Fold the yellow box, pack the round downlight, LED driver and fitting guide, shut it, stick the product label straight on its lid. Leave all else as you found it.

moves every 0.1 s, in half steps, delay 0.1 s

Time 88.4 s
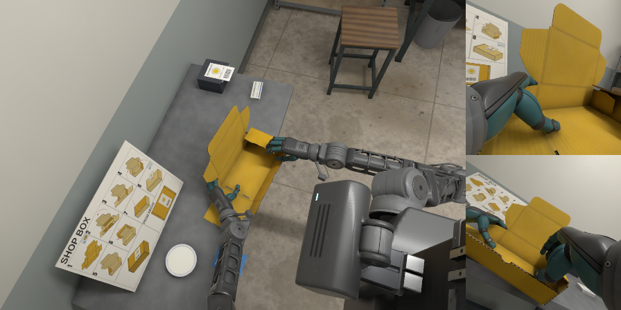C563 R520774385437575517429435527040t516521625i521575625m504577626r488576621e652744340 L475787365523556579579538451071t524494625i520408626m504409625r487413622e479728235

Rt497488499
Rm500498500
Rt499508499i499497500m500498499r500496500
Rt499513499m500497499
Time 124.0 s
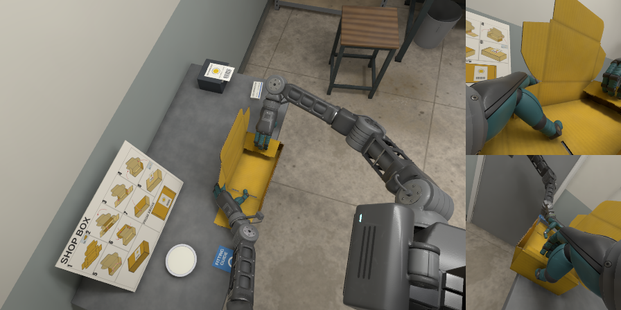C563 R515779402492596474464473411035t515525624i521574625m504576626r487573622e594743385 L481789360516562577580537453070t529496620i521411626m504411625r488411622e494729231

R514506498503516495500t501489500i500506500m500504499r500507500 Lt480508500i500501500
R514506498506520494500i500506500m500504500 Lt478508499
R514506498507522496500t500493500i500507500m500505500r500506500
R513504496507522496500i500505500m500504501e550496506 Li500501500
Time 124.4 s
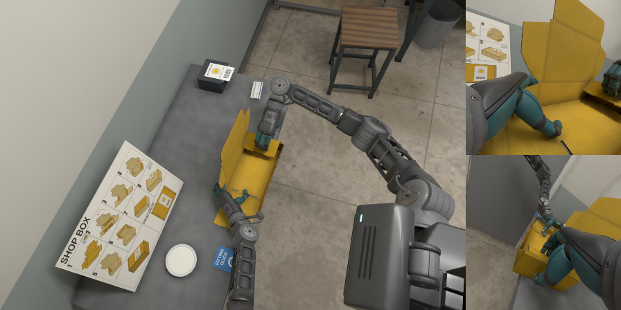C563 R516779402492597477454476415051t515514624i521580625m504581625r487580622e599744385 L481789360516562577580537453070t528496621i521411625m504411625r488411622e494729231

R511504497505522496500t500495500i500505500m500505500r500505500e545494505 Lt478508499
R511504497505522496500i500502500m500504500r500504500 Lt476508499
R511504497503522497500t500495500i500504500m500506500r500506500 Lt477509499
R511504495503522497500t500496500r500505500 Lt475508499
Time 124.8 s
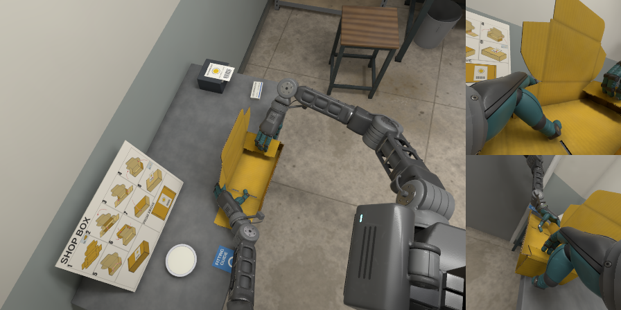C563 R518780401490598482441480422062t515509624i521585625m504588625r487586622e608743386 L481789360516562577580537453070t528495620i521411625m504411625r488411622e494729231

R511504495503522497500t500494500i500505500m500506500r500507499 Lt476508499
R511504495503522497500t500496500 Lt475508499
R513502494503524497500t500494500i500505500m500506500r500507499 Lt475508499
R512502492504524499500t500496500 Li501501500
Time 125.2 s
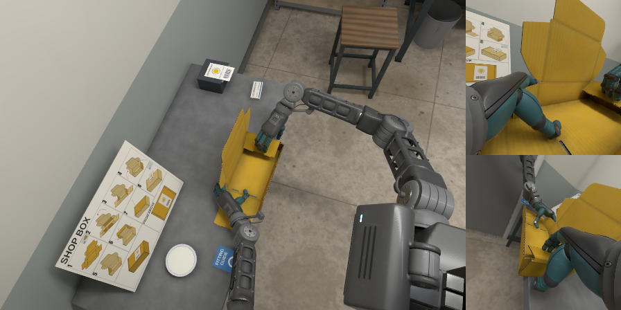C563 R519780401490598486429483431074t515503624i521590626m504594625r487594621e616742386 L481789360516562577581537453069t527495620i520411625m504411625r488411622e494729231

R512502492502524499500t500494500i500505500m500506500r501506500 Lt474508499
R510504491501524498500t500496500
R510502491501526498500t500495500i500506500m500505500r500506500 Lt473508499
R511502488501528498500i500504500r500504501 Lt472508498i501501501
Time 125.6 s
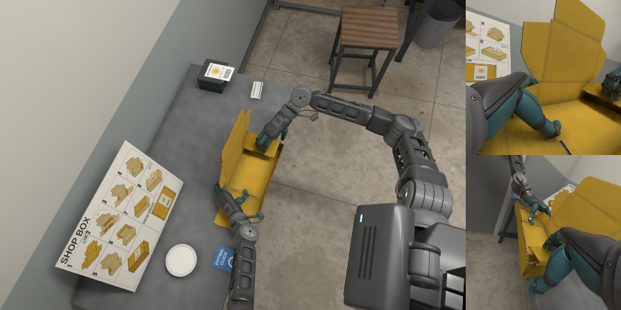C563 R520780399489599489419485444086t515497624i521596626m504601625r488601621e624740385 L481789360517562577581536453069t527495621i521411625m504411625r488411622e494729231

R511502488501530498500t500495500i500505500m500504500r499505500
R511504486501532498500m500502500r499503501e539488492 Lt472508498
R507504483501534498500r499501500 Lt472508497i501502500
R506504479501536498500m500498500r499498501 Lt471507497
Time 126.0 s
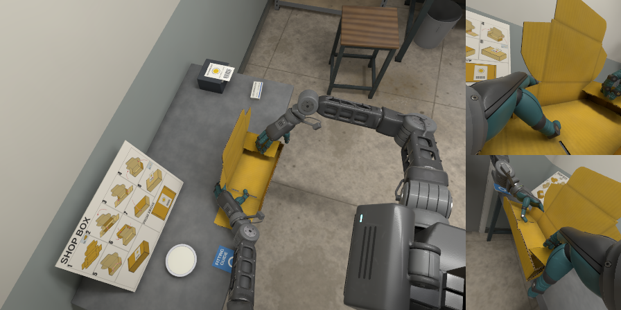C563 R522780397488599493408487462096t515491624i521602625m504605625r488608621e632739384 L481789360517562577581536453070t526495621i521410626m504411625r488411622e494729231

R502502479500538500500t500502500i500499500m500499500r499493501 Li501502500
R498502480500538500500t500515503i500494502m500495501r499492501 Lt470507497
R494502481501536502500t501528503i499486503m500491501r500491501
R491502484501532502500t502542499i499478503m500487501r500492501 Lt469507497
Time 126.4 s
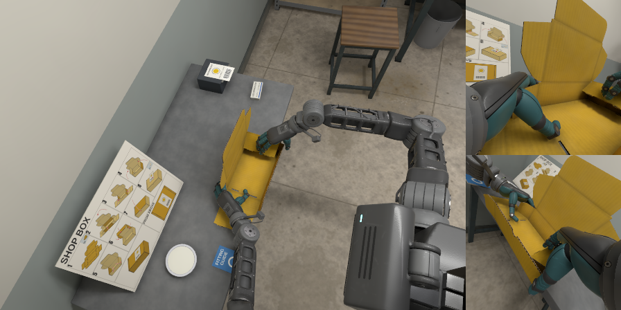C563 R521780393487599497402487486086t515499626i521599626m504602626r488605621e638738381 L481789360517561577581536454069t526495621i521411625m504411625r488411622e494729231

R492502486499526502500t502542494i499477501m500487500r499493501 Li501502500
Rt502531492i500483499m500490499r499494500 Lt468507496
R498500494500506500500t503534484i500477491m500476496r499486500 Lt468507496
Rt503534486i500477491m500470496r500474500 Lt468507496
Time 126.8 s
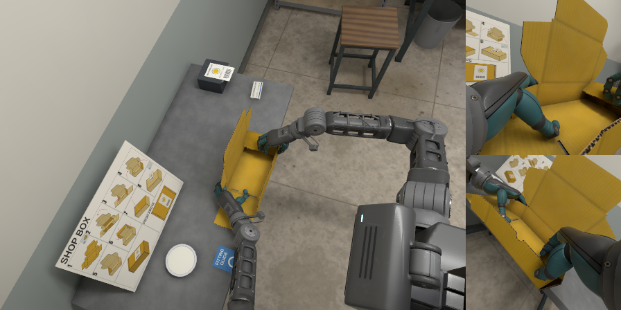C563 R520780391486599499401486501040t515525626i520572628m505589625r488600621e639740380 L482788360517561577581536454068t525494621i521410625m504411625r488411622e494729231

R496500499t501522492i500488495m500477498r500466501
Rt500506499i501504502m499492501 Li501503501
Rt500503500i501510504m499502502
Rt500504499 Li501504501
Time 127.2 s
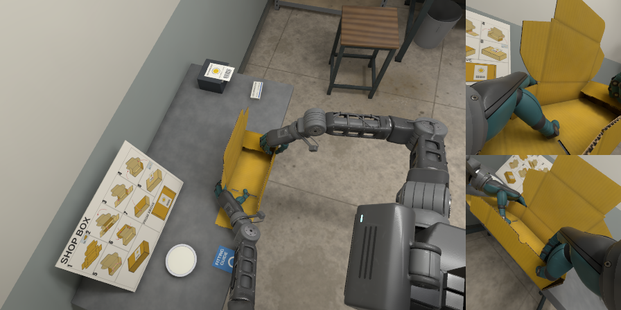C563 R519779391485599500401485500017t515530624i521559623m504565624r489581624e639740380 L482788360516561577581536454069t524494621i521410625m504411625r488411622e494729231

Rt500504499i500505502m500503501 Lt468507496
R507516504t500504499i500504501
R510524505t500503499
R513530509i500502500m500501500
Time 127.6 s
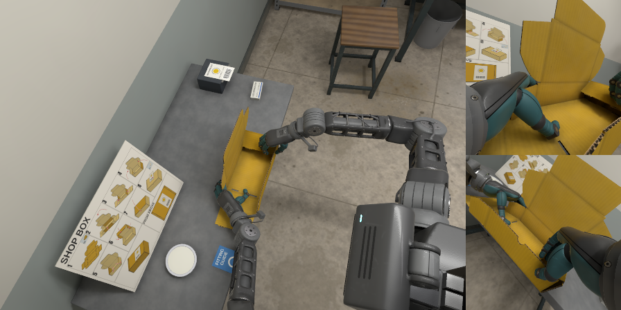C563 R518779391484599500401484500026t515526624i521566625m504568625r489577624e639740380 L482788360516561577581536454069t524494621i521411626m504411625r488411622e494729231

R514536511t500503500
R516540510t499502500i500501500
R508524506
R507514502
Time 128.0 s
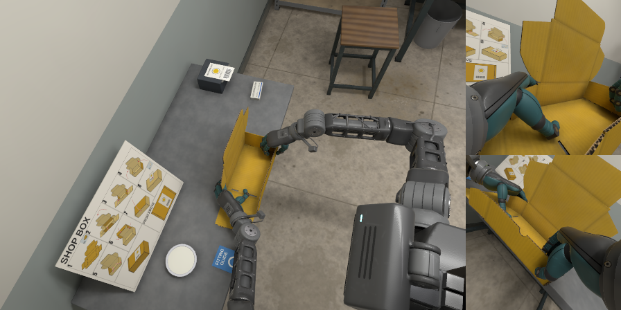C563 R520784393485599499401485501025t516528624i521568625m504569625r488567623e640741379 L482788360516561577581536454069t524494621i521411626m504411625r488411622e494729231

hold
R506506500
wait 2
Rt499498501i500503501m500503501r499501500
R508506500501500498500t499485502i500514502m500514502r499510501
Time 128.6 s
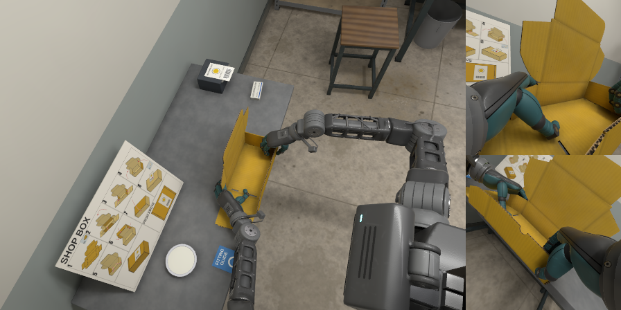C563 R520785393485599499401485501026t515528624i521568625m504569625r488566622e640741379 L482788360516561577581536454069t524494621i521411626m504411625r488411622e494729231

Rt500472501i500526501m500525501r499525501
R507504502501496498500t500471499i500526499m500525499r500530499
R506502505499490498500m500517498r500525498 Li501504500
R504502507499484498500t500497499i500499499m500494499r500500498
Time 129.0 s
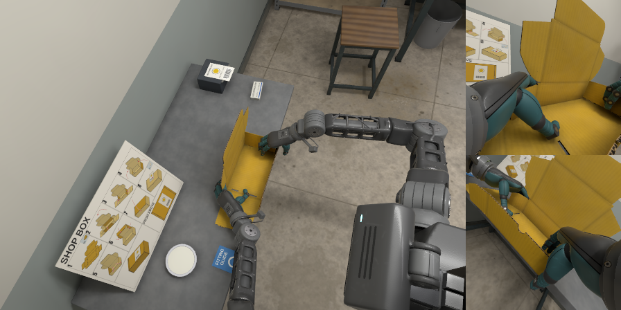C563 R521785393487599500401487499080t515500626i521595626m504595626r488592623e640741379 L482788360516561577581536454069t524494621i521411626m504411625r488411622e494729231

R507502508499478498500t500509499i500490499r499490499
R507502510501476498500i500489500m500488500 Li501503500
R510504512501474498500t500509500i500496500r499495500
R508504512499474498500t500504500i500495500m500496500r499494500e483486513
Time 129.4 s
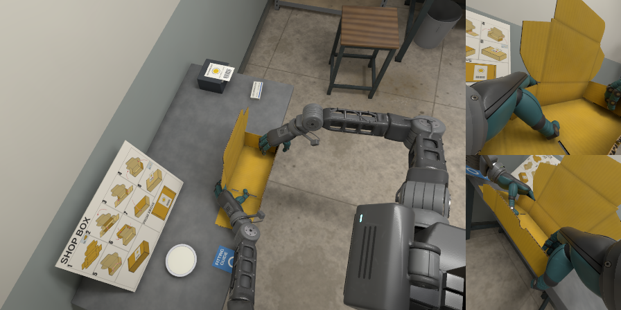C563 R521785395488599498402488484065t515506624i521587625m504585626r488590621e638739381 L482788360516561577581536454068t524494621i521411625m504411625r488411622e494729231

R506502506499482498500t500504500r499499500
R505502503 Li501502500
Rt500503500i500498500m500498500r499499501
Rt501512499i500493500m500496499r499497501
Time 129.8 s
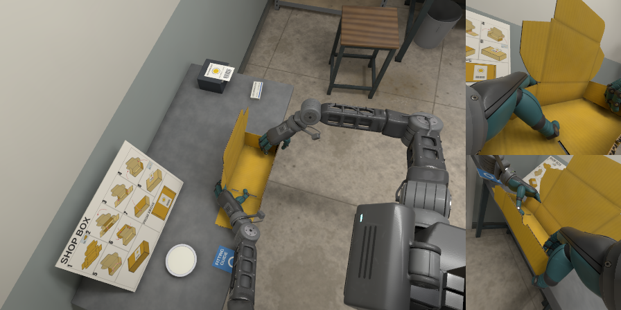C563 R522786397489599497404488474057t515510624i521583625m504582626r488590621e636737383 L482788360517561577581536454068t524494621i521411625m504411625r488411622e494729231

Rt500501500i500499500m500501500r499492500
R504504501499494498500t500496500i500503500m500504500 Li500502501
R504506507499480498500r499492500
R505506515501468498500t500495500i500504500m500503500
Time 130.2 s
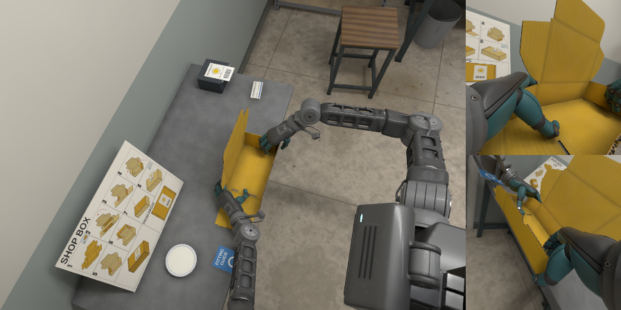C563 R522786397489599497405489471056t515512624i521582625m504583625r488588621e635737383 L482788360517561577581536454069t524494621i521410625m504411625r488411622e494729231

R503506518501462498500 Li501503501
R501506518501462496500t500499500m501500500r500494500
R497506518501462496500m500499500
R494504516501460498500t500504500i500498500r499498500 Li501504500
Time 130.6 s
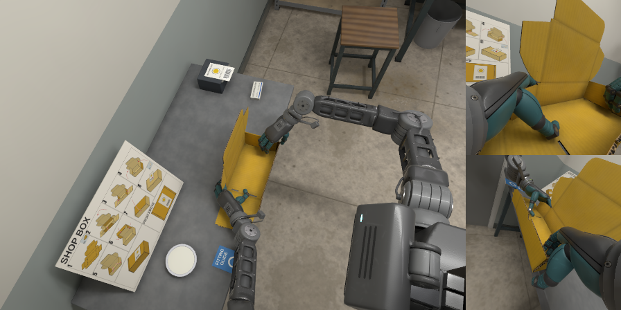C563 R522786401491599495416490447061t515509624i521585625m504585625r488585621e628737385 L482788360516561577581536454069t524494621i521409626m504411625r488411622e494729231

R492504515501460498500t501516499i500491500m500496500r499498500 Li501505500
R489504514501460498500t502527496i500485499m500493499r499496500
R487506512501460498500t503539489i499477496m500487498r499494500
R486506508503462497500t502527491i499482496m500487497r499495500
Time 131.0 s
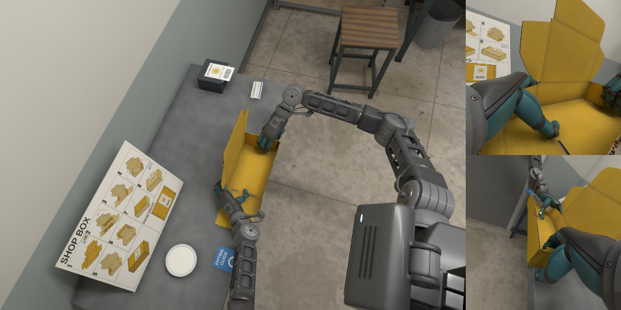C563 R520786404494600493433491426033t516529623i521573625m504579625r488584621e617740386 L482788360517561577581536454068t524494621i521411625m504411625r488411622e494729231

R486506508503464497500t498483504i500506501m500498501r499492500
R485502507503466497500t497475507i500507502m500499502r500493500
R487504506501466498500t497474506i500507502
R492504502502474499500t499492501
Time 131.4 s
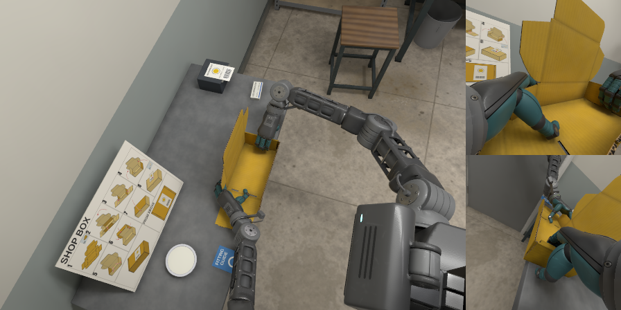C563 R517787406497600494454493412037t515522625i521574625m504575626r487576622e603742386 L482788360517561577581536454069t524494621i521411625m504411625r488411622e494729231

Rt500500499i500499500
Rt501503499r500498500
hold
Rr500498500
R503502497501500498500t500503500i500496500m500497499r500499500
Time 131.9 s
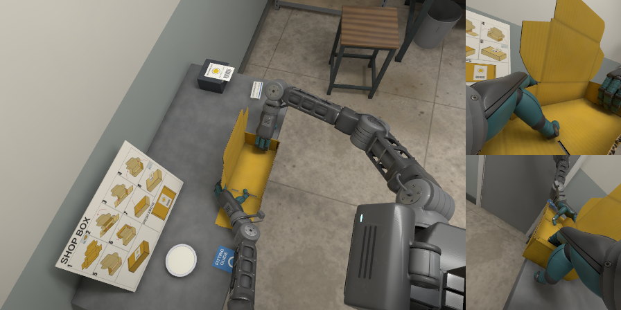C563 R516787406497600494461493408039t515520624i521574626m504574626r487574622e597742386 L482788360517561577581536454068t524494621i521411625m504411625r488411622e494729231

R503504495508498498500t501509499i500493499m500495499r500498500
R500506492513498496500t502521495i500487497m500492497r500497499
R501508489515498495500t503531489i500481494m500489496r500495499 Li501503501
R498506488515496495500t503529488i499481494m500490497r500495499
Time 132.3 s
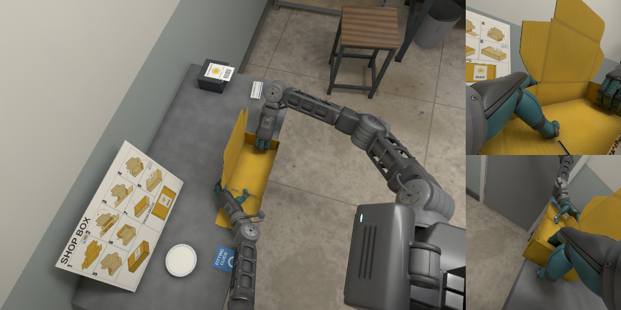C563 R515788406499600500462499407019t516534622i521567625m504569624r487572621e598741386 L482788360517561577581536454068t524494621i521411625m504411625r488411622e494729231

R501506489518496497500t502518492r500496499
R498504486518496497500t502520490i499485494m500495498r500495499
R497506482516496497500t503523488i500484494m500494498 Lt468506496
R496508480513496496500t503526486i500481493m500490498
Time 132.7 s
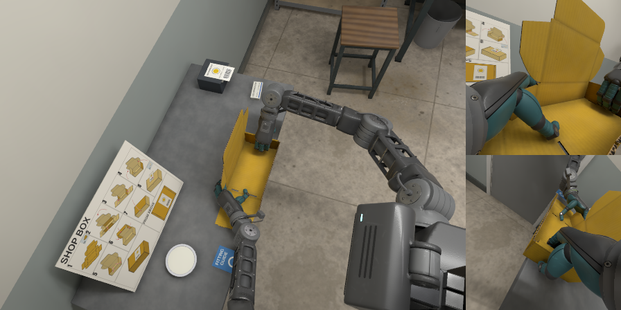C563 R515788405501599512465512407005t517541619i520561623m504562622r487566620e599741386 L482788361517561577581536454069t524495621i521411626m504411625r488411622e494729231

R497508482510498497500t503527486r500497500 Li500503500
Rt503529484i499482493
Rt504531483 Lt468506496
Rr500498500 Lt468506496
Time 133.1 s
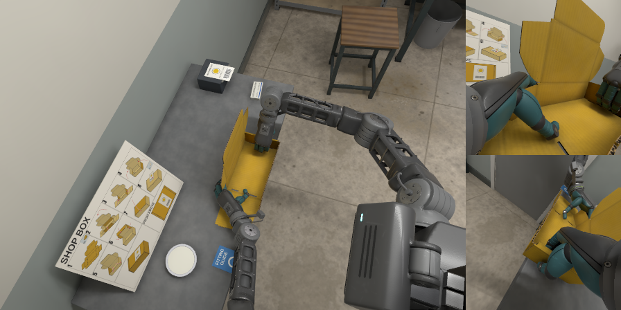C563 R515788405503598518466518408004t517540621i519558623m504559623r487563620e600740387 L482788361517561577581536454069t523495621i520411626m504411625r488411622e494729231

Ri501483493r500498500 Li501502500
Rt504531482r500497500 Li502502500
R496508487496500501500
R498508488490500503500 Lt468506496
R499508490485500507500i500484493r501498500
R499506490481498508500
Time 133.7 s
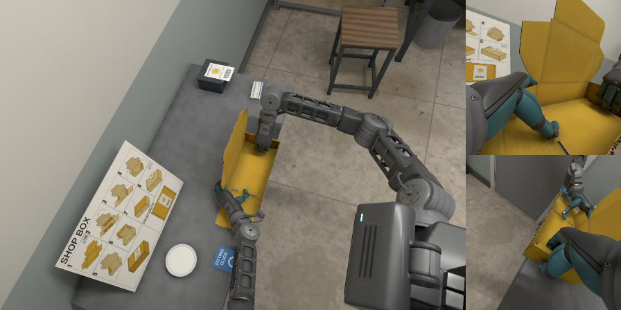C563 R515788405502599516466516407004t517540621i520558623m504559623r487560620e600741387 L482788361517561577581536454069t523495621i521411625m504411625r488411622e494729231

R499506490479498506500
R497506490479500506500i501483493r500497499
R497504490480500508500
R499504490480500508500
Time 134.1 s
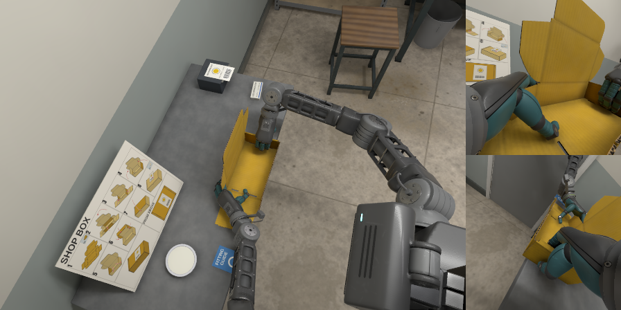C563 R515788405498600504466503406003t517541620i520559624m504560624r488560621e599742386 L482788361517561577581536454069t523495621i521411625m504411625r488411622e494729231

R499504490480500508500
hold
hold
hold
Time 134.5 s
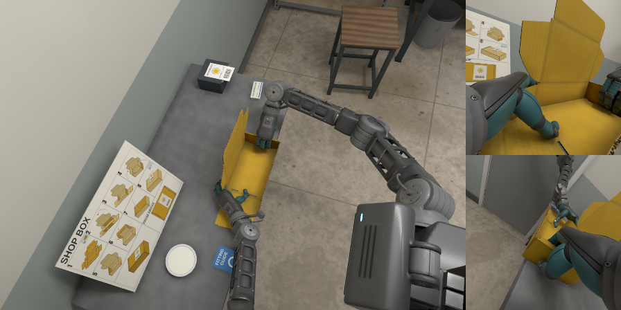C563 R515788405493600493466491406003t517541620i521559624m504560624r488560621e597743385 L482788361517561577581536454069t523495621i521411625m504411625r488411622e494729231

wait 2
R497504484507500496500
R497508482517500493500
R499510482524500491500
R499512482524500491500 Li501502501
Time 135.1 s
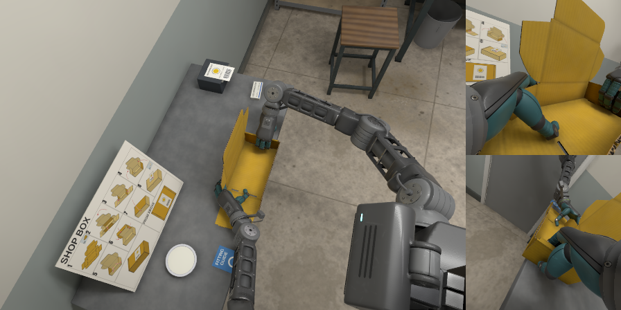C563 R515788405496600498466497406003t517541620i521559624m504560624r488560621e598742386 L482788361517561577581536454069t523495621i521411625m504411625r488411622e494729231

R499516482526500490500
R499518482524500491500
R501518483517500493500e507494504
hold
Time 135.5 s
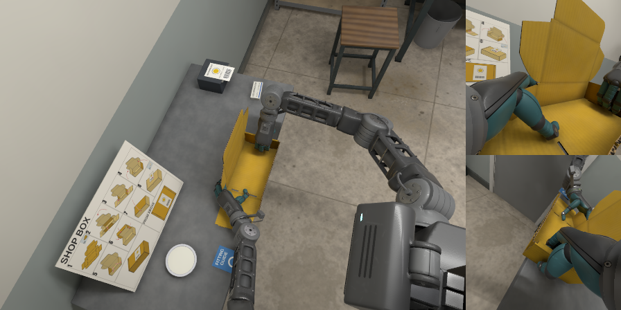C563 R515788405502599517466516407004t517540621i521559624m504559623r488559620e600741386 L482788361517561577581536454069t523495621i521410626m504411625r488411622e494729231

hold
hold
R503516489494500502500
R503514489490500503500t502528485i499486494m501495498 Li501503500
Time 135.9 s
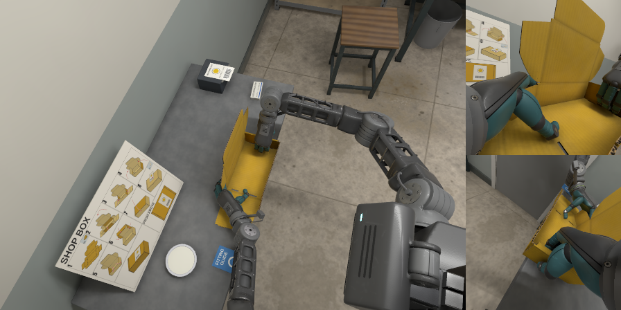C563 R515788405503598519467519408004t517540621i521558624m504559623r488559620e600740387 L482788361517561577581536454070t523495621i521410626m504411625r488411622e494729231

R503514491489500503500t501522489i499489496m501497499r500499500
R503512491488500502500t501515494i499493498m500498500
R504510493488500502500t500505498i500497499m500499500r500499500
R504510493489500503500t500499500i500501500m499501500r500501500
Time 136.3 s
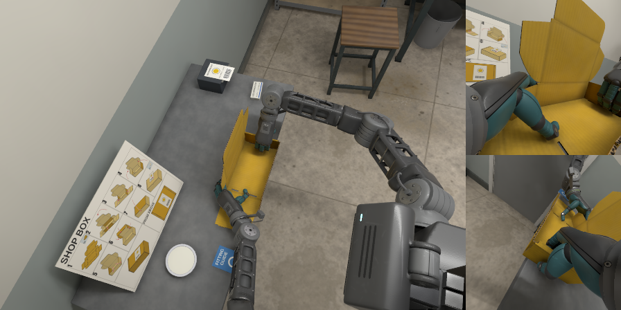C563 R515788405500599512466512407005t517539621i521559624m504560624r488559621e600740387 L482788361517561577581536454069t523495621i521411625m504411625r488411622e494729231

R505508494489500503500t500497500i501503500m500503500r500503500
R505506494489500503500t500497500i500504500m500504500r500504500
hold
hold
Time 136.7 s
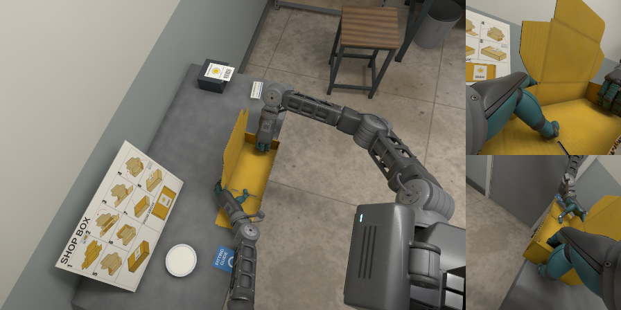C563 R515789404498600505466504406013t516535621i521563624m504563624r488563621e600741386 L482788361517561577581536454069t523495621i521411625m504411625r488411622e494729231

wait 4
Rt499495502i500502501m500502501r500498501
R503504497t499501501i500499500m500500501
Rt500508499i499495499m500498500
Rt499495502i500502501m500501501r500505500
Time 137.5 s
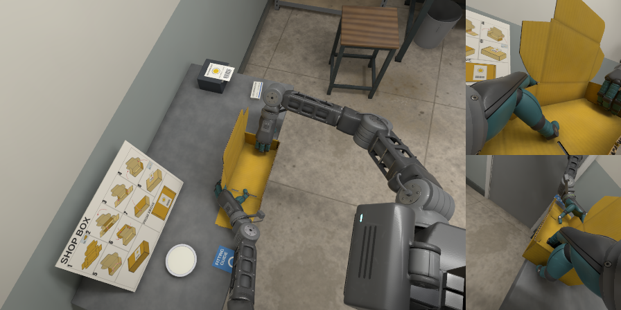C563 R515789404498600505466504406018t516532623i521565625m504565625r488563622e600741386 L482788361517561577581536454069t523495621i521411625m504411625r488411622e494729231

Rr500506500
Rt499490502i500504501
Rt500496501m500501500r500501500
Rt500499500
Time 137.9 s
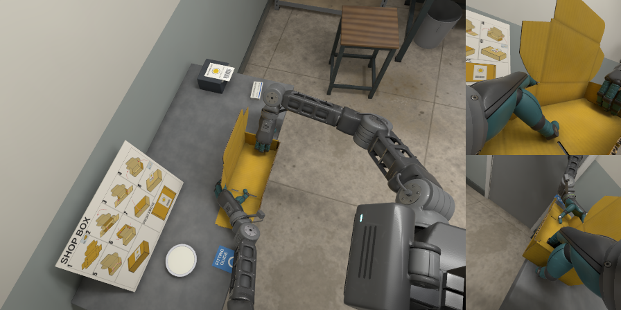C563 R515789404498600505466504406023t515528624i521567626m504566626r488568622e599741386 L482788361517561577581536454069t523495621i521411625m504411625r488411622e494729231

R503500497505506496500t500498500i500502500m500503500r500502500
R503496497515514489500m500504500r500502500
R505492496525522486500t500495500i500504500m500506499r500504500
R503490497527524486500m500505499r500503500
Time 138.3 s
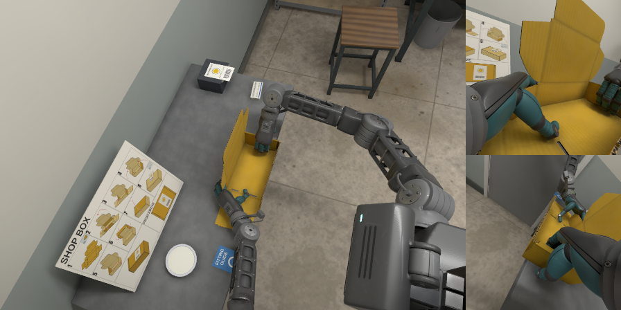C563 R515788404501600509462509408029t515525625i521569626m504569626r488569622e600741387 L482788361517561577581536454069t523495621i521411625m504411625r488411622e494729231

R505490496527524486500t500495500i500505500m500505500r500505500
R503488495529524485500m500502500r500504500
R502488491531524484500t500495500i500505500m500503500r500505499
R501488489529524487500m500502500r500504499
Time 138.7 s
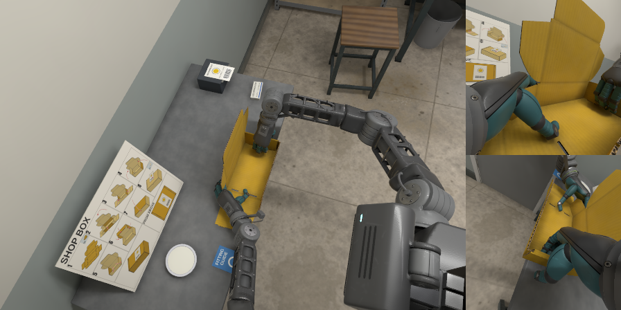C563 R516786405514595527450531419039t515520625i521574626m504576625r488577622e603738388 L482788361517561577581536454069t523494621i521410625m504411625r488411622e494729231

R501488489529524487500t500494500i500505500m500505500r500505499
R502488491529524487500m500504500r500504500
R499488490529524487500t500495500i500505500m500505500r500505500
R497488489528526487500
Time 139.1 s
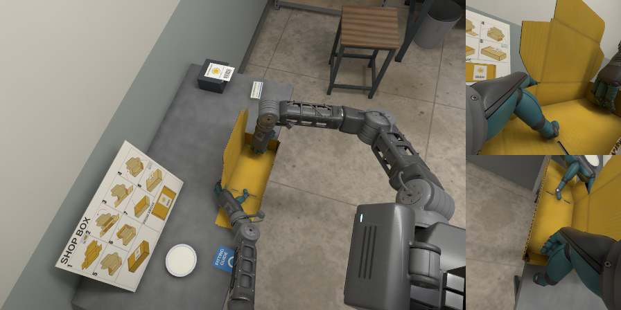C563 R516783404529586543442551437050t514515625i521579626m504581625r488583621e601737388 L482788361517561577581536454069t523494621i521410625m504411625r488411622e494729231

R496488487526528488500t501496500i500504500m500503500r499502500
R496490487522530491500m500501500
R497492489521534494500i500502500
R495498489516536497500
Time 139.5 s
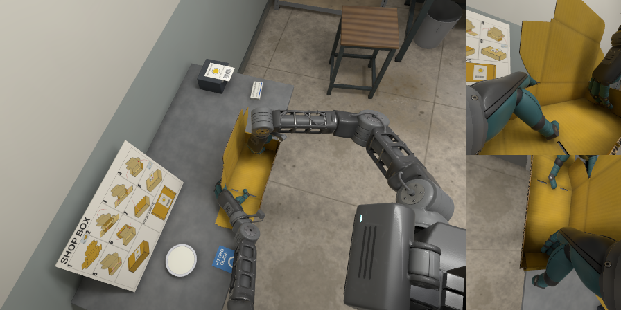C563 R515780402544574551437565459059t515510625i521583626m504585625r488589621e596738388 L482788361517561577581536454069t523494621i521410625m504411625r488411622e494729231

R495500489513538502500t500498500i500501500m500501500
R495502491512538505500i500501500r499497500 Li501503500
R498502492509532503500r499496500
R499504496r499495500
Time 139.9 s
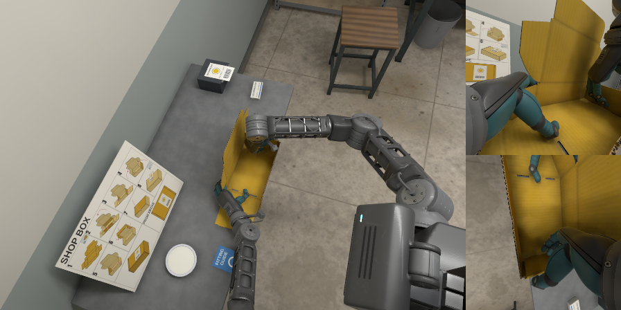C563 R514779400556570545429568483061t515509625i521585626m504585625r488590621e591739386 L482788361517561577581536454069t523494621i521411625m504411625r488411622e494729231

Rr499494501
Rr499494501 L504530493i501503500
Rr498494501
Rr498493500 Li501503501
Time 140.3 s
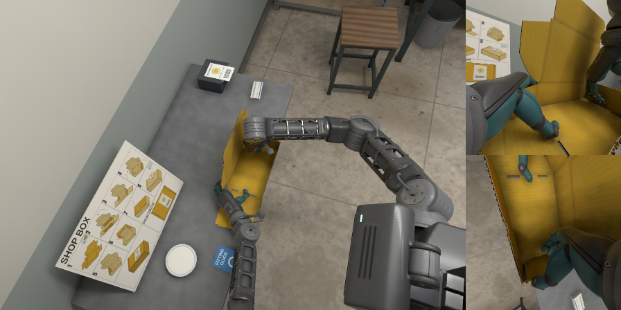C563 R514779400559569542427568489062t515508625i521585626m504585625r488588622e590740385 L482788361517561577581536454068t524494621i521411625m504411625r488411622e494729231

hold
R507502502
R506504506r499493500
R507506508
R507506508r499493500 Li501504500
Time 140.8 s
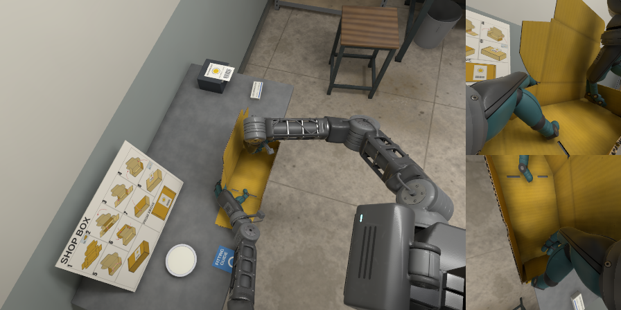C563 R513779400558569542427568489062t515508625i521585626m504585625r488587622e590740385 L482788361517561577581536454069t524494621i521410625m504411625r488411622e494729231

R509510508502502499500r498493500
R509514508
R511518507t500502500
R511522507m500499500r498493500
